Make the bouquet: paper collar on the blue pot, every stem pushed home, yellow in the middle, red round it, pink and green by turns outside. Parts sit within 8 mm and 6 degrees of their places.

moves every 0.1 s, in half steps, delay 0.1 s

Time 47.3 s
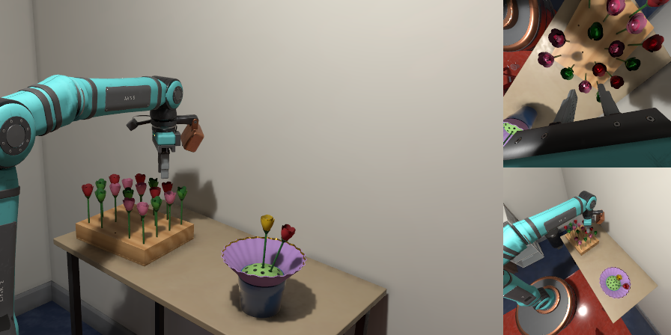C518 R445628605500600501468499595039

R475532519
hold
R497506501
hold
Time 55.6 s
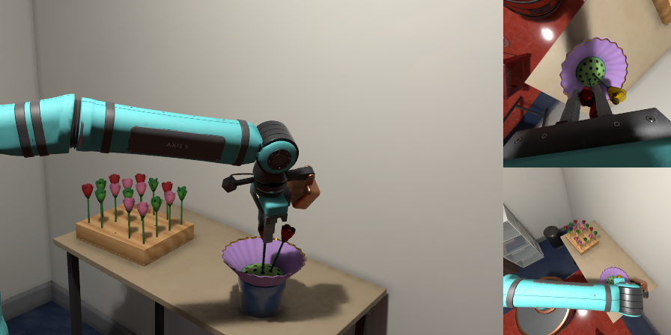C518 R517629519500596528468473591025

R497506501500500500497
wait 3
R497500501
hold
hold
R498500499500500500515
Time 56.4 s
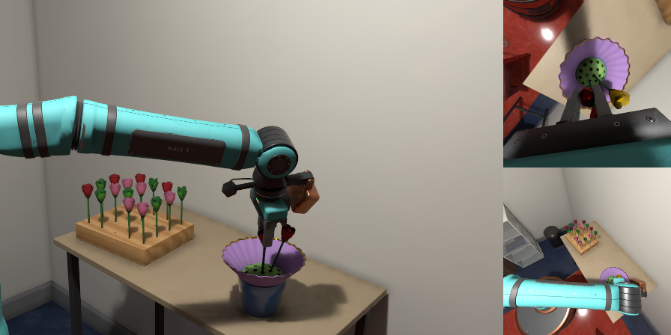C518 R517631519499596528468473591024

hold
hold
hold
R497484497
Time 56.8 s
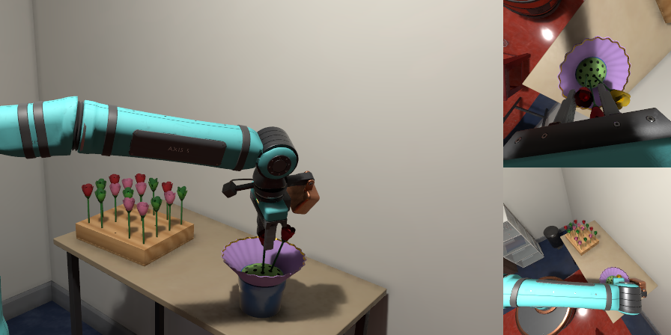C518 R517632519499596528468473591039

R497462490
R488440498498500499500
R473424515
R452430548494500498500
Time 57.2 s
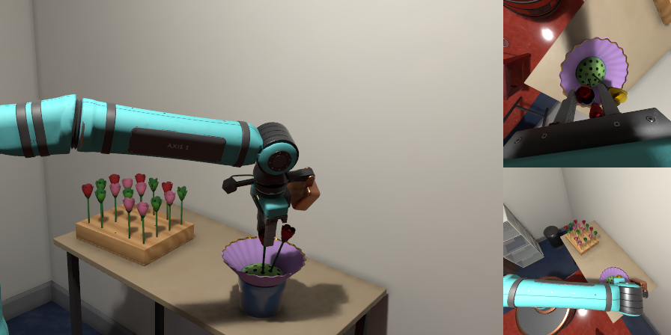C518 R517628519499596528468473591039

R435446580494500500500
R424466604492500499500
R419480617491500501500
R416484620491500501500
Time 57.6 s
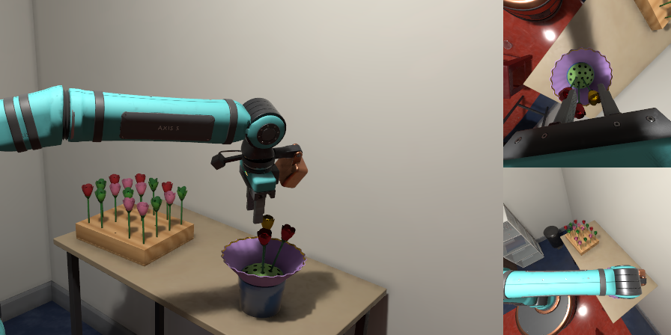C518 R509619528500597525468476592039

R414486621491500501500
R412488621492500499500
R412492623492500499500
R412498623492500499500
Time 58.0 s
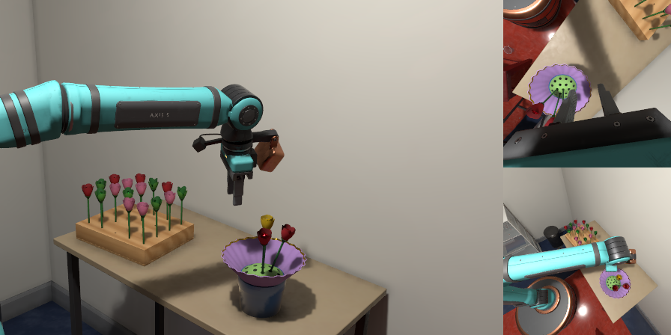C518 R497617546500598519468481593039

R414504624491500501500
R414510624491500501500
R415514624491500501500
R414518622493500502500
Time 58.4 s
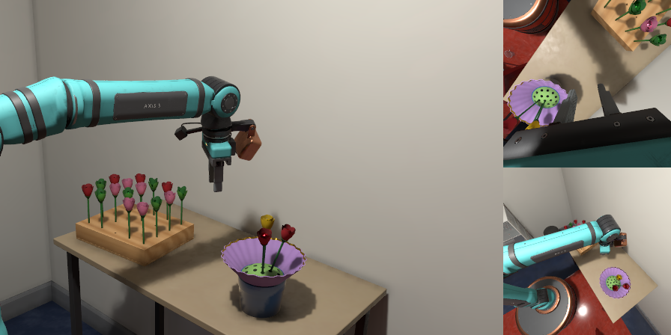C518 R484618565500599514468487594039

R415524620493500502500
R415528621494500500500
R416532619492500499500
R418536620492500499500
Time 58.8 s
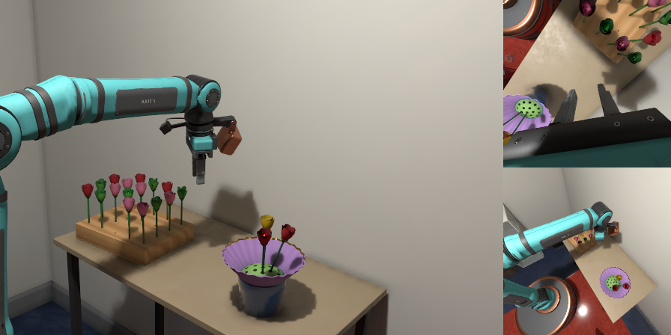C518 R472621584500600510468491594039

R419540618491500501500
R419542618491500501500
R417542617493500502500
R422540611494500500500
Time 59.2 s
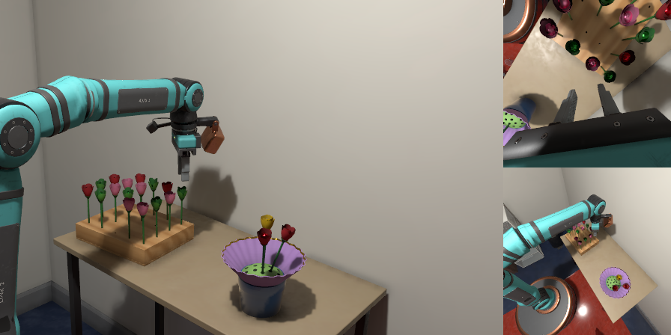C518 R460627602500600505468496595039

R430536601494500500500
R444528578
R461518552
R478510528
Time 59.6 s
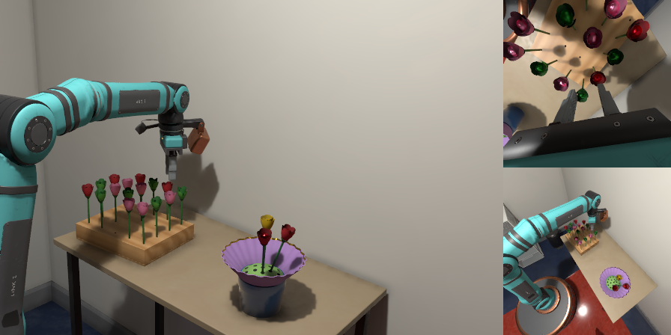C518 R449633618500600501468500595039

R490502511
hold
hold
hold
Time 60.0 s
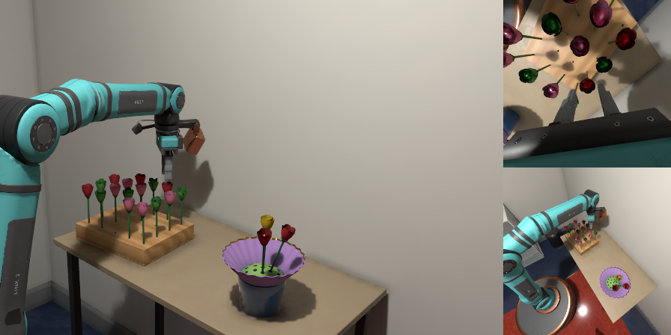C518 R446635622500600500468500595039

hold
hold
R501498498
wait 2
R501516496500500500497
R501534496
R501554496
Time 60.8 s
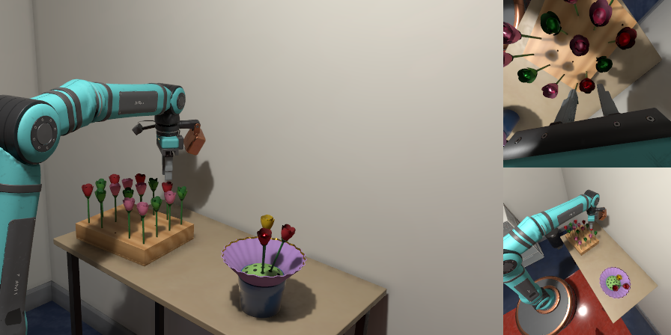C518 R446636622500600501468499595036

R501562498
R501552498
R501538498
R501518498500500500500
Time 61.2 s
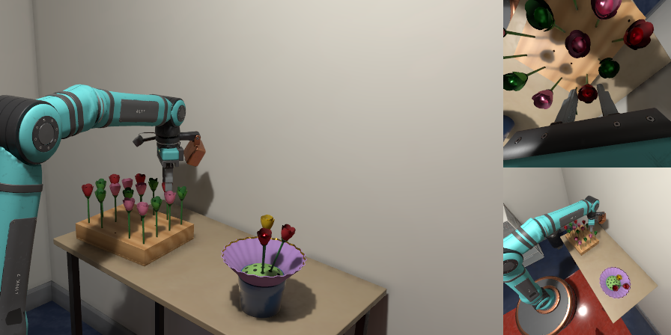C518 R446645622500600500468500595036

hold
R499502497
R499498497500500500497
hold
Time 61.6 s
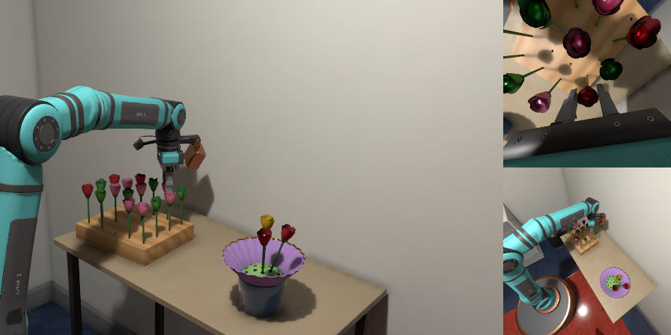C518 R447646622500600500468500595034

R499498497500500500497
hold
R498498499500500500497
hold
R500494500
R501470498500500500497
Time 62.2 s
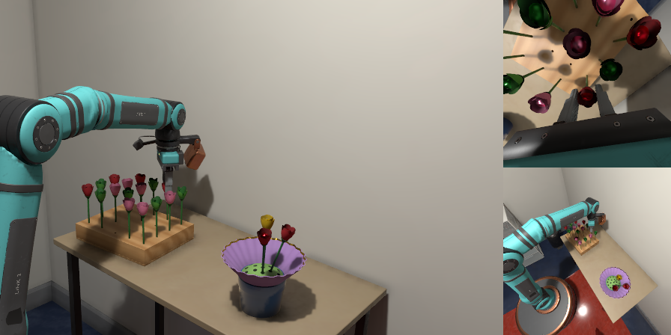C518 R446646622500600500468500595030

R501440498
R499400497
R499370497500500500497
R499350497
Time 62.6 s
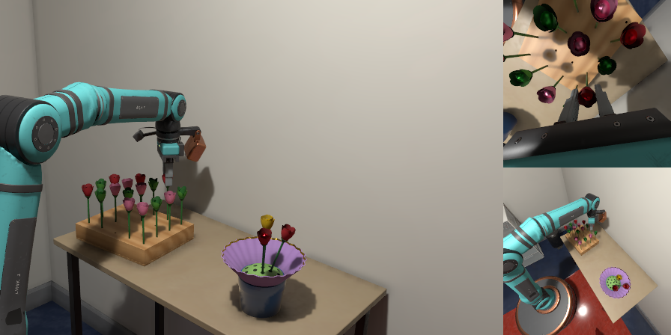C518 R447638622500600500468500595028

R501342498
R503340491
R511346479501500498497
R527370446501500496500
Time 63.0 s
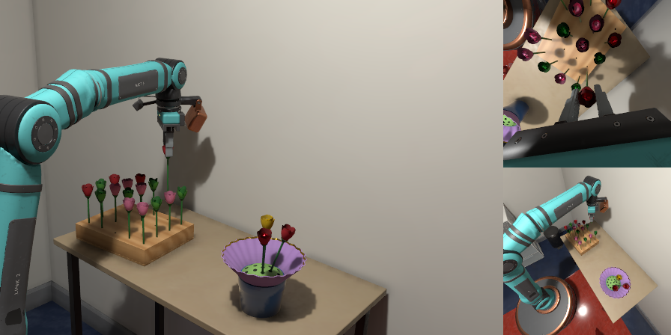C518 R447614622500600500468500595027

R546402414504500495500
R561442383504500493500
R571476368505500491500
R576498361506500489497
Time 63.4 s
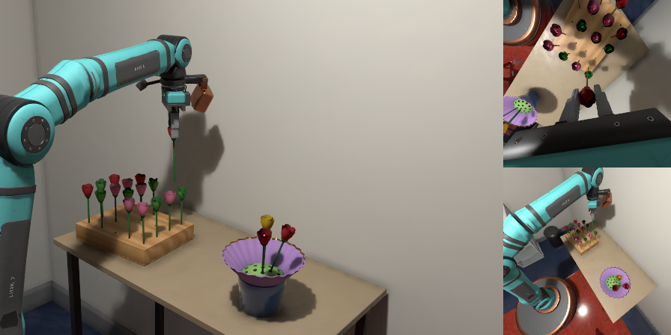C518 R453600610502600502468499595026

R577508359504500489500
R576512357504500489500
R575512357504500489500
R576512357506500489500
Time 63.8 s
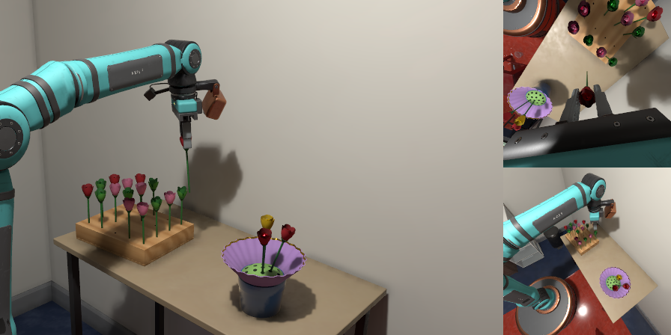C518 R465601589508600505468498595025

R576512358506500489500
R577512358504500489500
R577512358504500489500
R576512358504500489497
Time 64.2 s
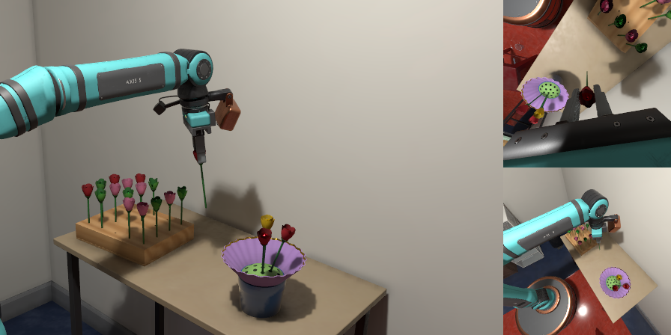C518 R477603567512599508468497595025

R575512358504500489500
R576512358504500489500
R575510358504500489500
R575510358505500489500
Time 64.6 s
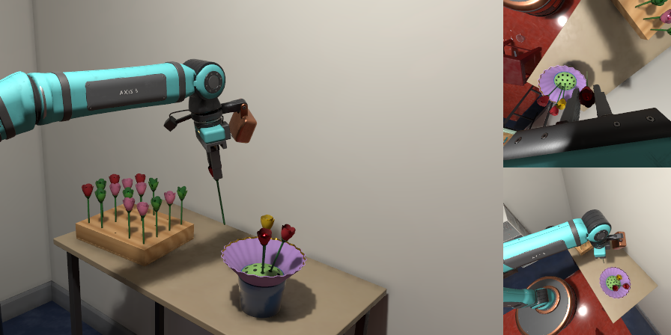C518 R489605546517598511467496594024

R574514364505500489500
R565532391504500491500
R554550423501500492500
R535550459
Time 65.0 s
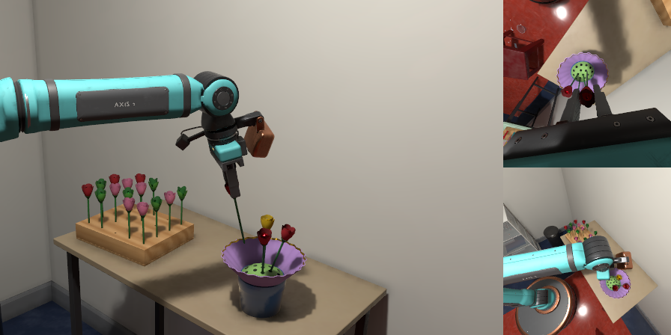C518 R500609527522597513467494594024

R521538481
hold
hold
hold
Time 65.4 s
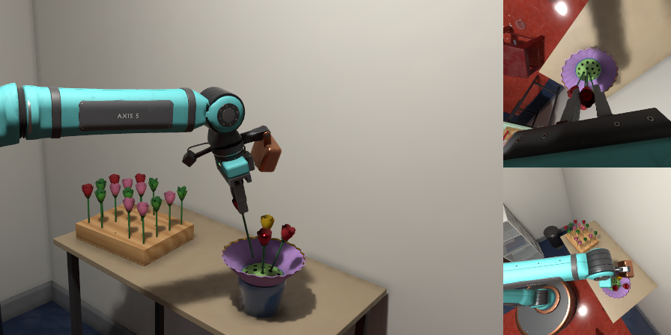C518 R504615523524596513467495594024

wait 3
R496498498
R496498500
hold
hold
R496498498
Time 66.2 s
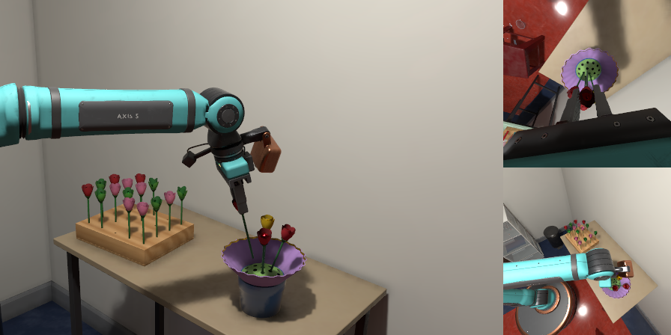C518 R503615523524596513467495594024

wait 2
R500512500
R504526502502500501500
R507538503
R509544504
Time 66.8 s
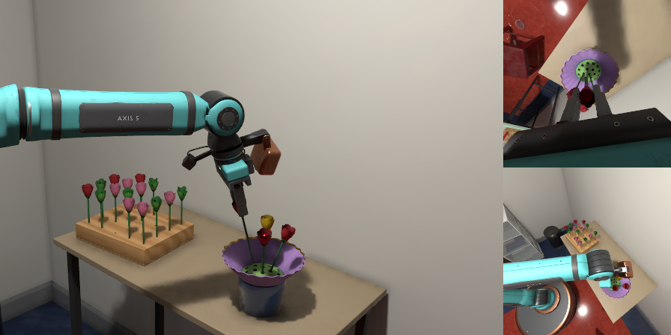C518 R504617524524596513467495594024

R509546504
R509548504
R511550505501500498500
R511552505
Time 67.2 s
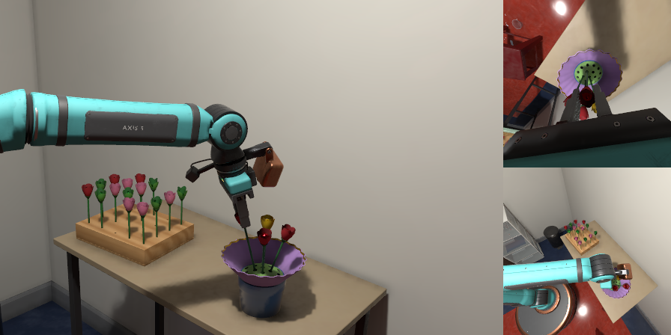C518 R505624524523596514467495594024

R509542504
R505530502
hold
hold
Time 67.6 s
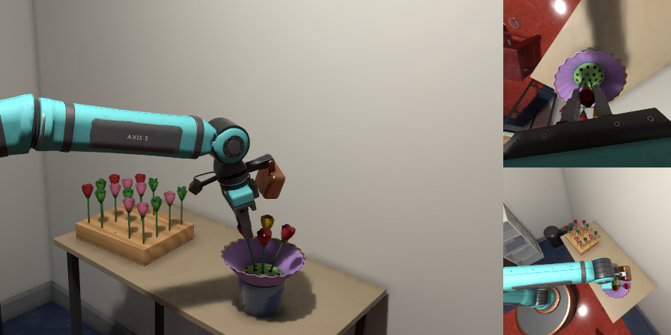C518 R507631525524596514467495594024

R498500499
hold
hold
R498500499500500500515
hold
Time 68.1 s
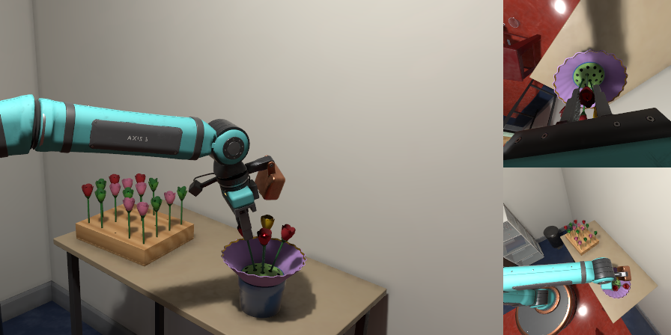C518 R507631525524596514467495594027

hold
hold
R495482498
R489458495
R473440506
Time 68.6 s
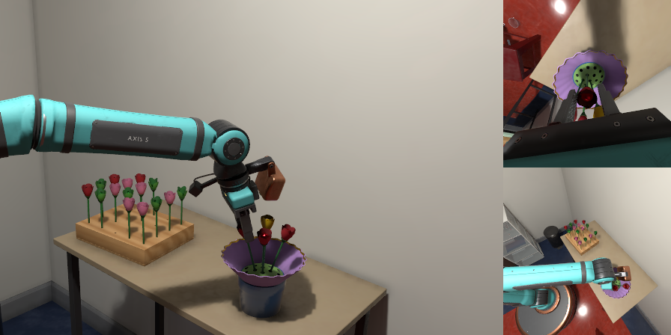C518 R507632525524596514467495594039

R452434529499500502500
R433448562
R418472593497500501500
R409494613497500503500
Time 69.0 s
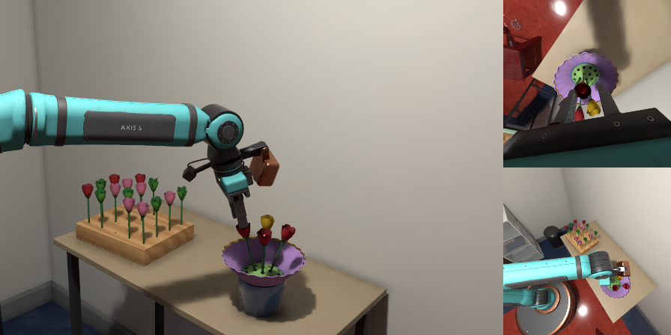C518 R502623528524596514467495594039

R407508623
R405512627498500504500
R406514627
R403514628498500504500
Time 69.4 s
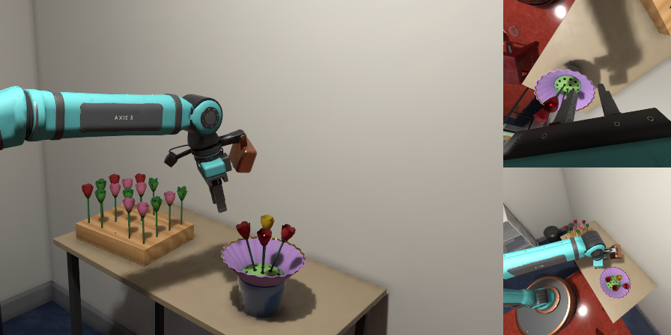C518 R489623546523597512467496594039

R404516628
R404516629498500504500
R404516629498500504500
R404514629498500504500
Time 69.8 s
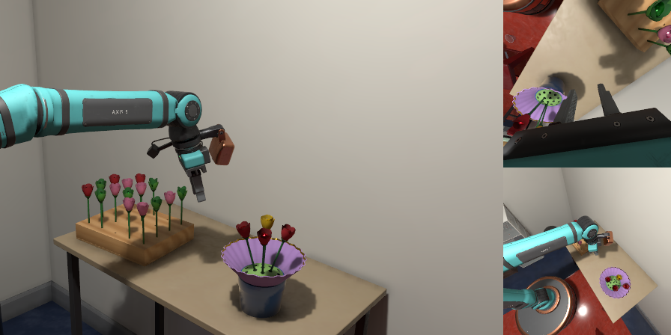C518 R475626565522597510467497595039

R404516629498500504500
R405516629498500504500
R406516628498500504500
R406516628498500504500
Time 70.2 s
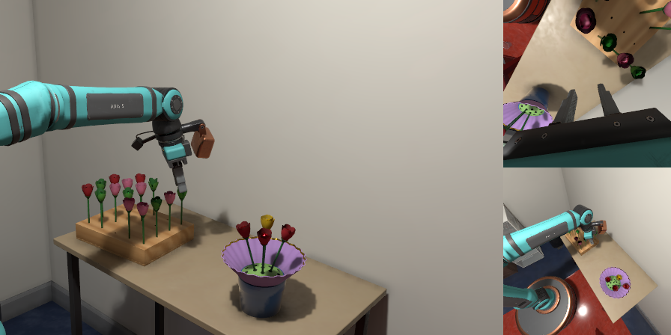C518 R460628585520598509468498595039

R406514628498500504500
R406516628498500504500
R406516628498500504500
R407516628498500504500
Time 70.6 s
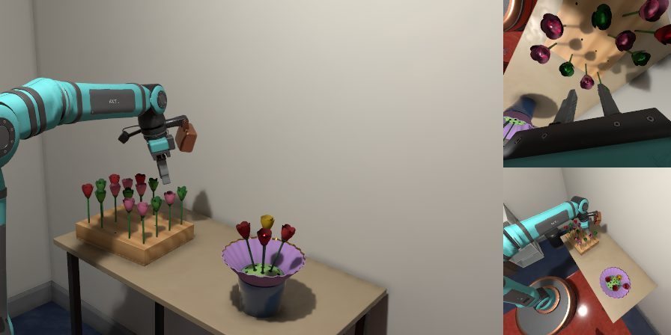C518 R446630604519598507468499595039

R405516628498500504500
R410514621499500504500
R419512610
R435510586
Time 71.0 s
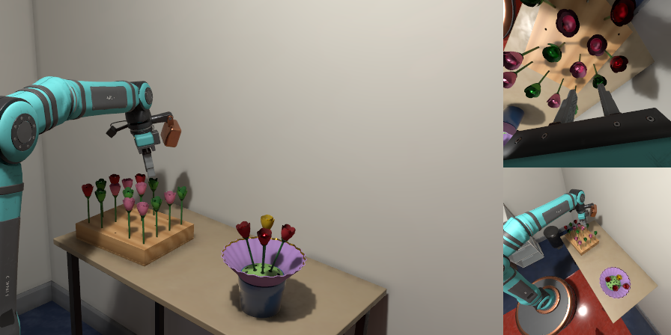C518 R432633624518598506468500595039

R457506558
R477502530
R489500511
R497498503499500502500
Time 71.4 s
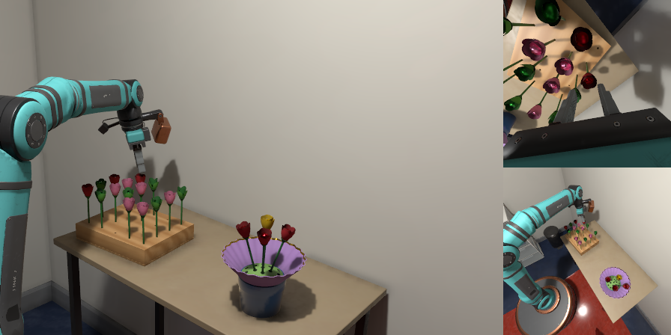C518 R424635636517598506468500595039

hold
hold
hold
hold
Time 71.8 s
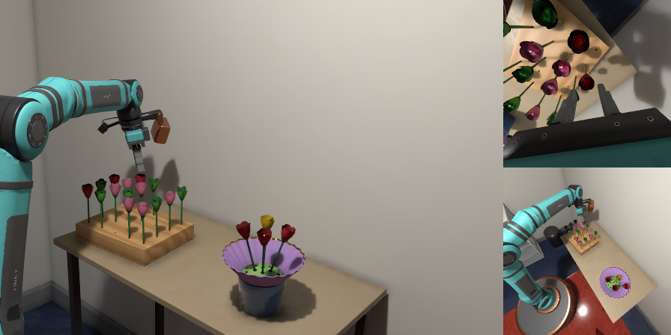C518 R423635636516599505468500595039

hold
hold
R503496497
R504496495
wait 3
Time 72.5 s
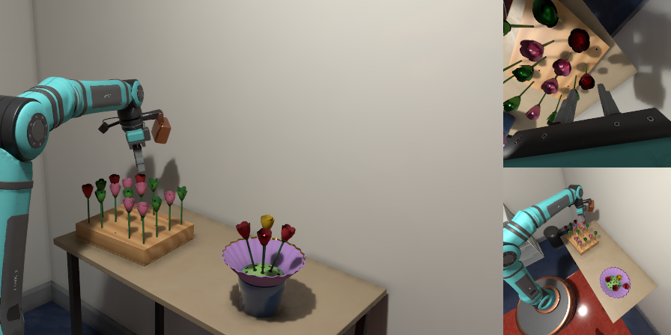C518 R424635636516599505468500595039

hold
R501516498502500501497
R499534497
R499554497
R498562499
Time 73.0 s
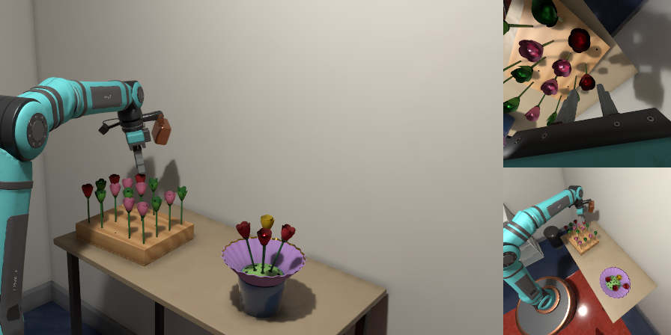C518 R424636636516599506468500595036

R501554498
R501538498
hold
hold
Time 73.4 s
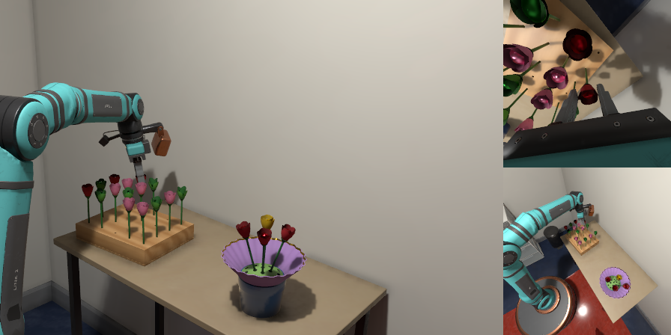C518 R424645636516599506468500595036

hold
R501498498500500500497
hold
R501498498500500500497
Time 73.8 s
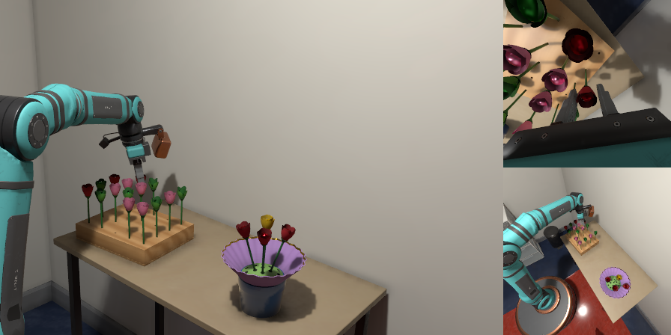C518 R424646636516599506468500595033

hold
R499494497
R499474497500500500497
R499446497
R501408498
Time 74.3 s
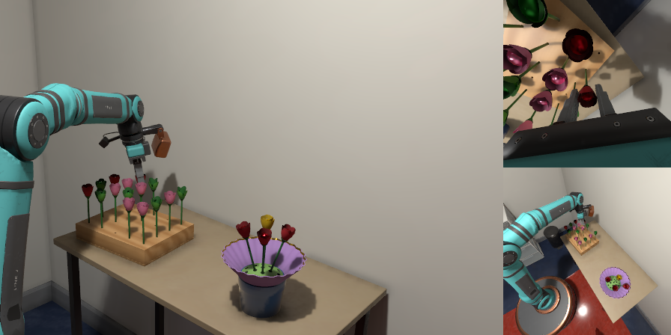C518 R424645636516599506468500595031

R501378498500500500497
R501358498
R501348498
R504346495500500500497
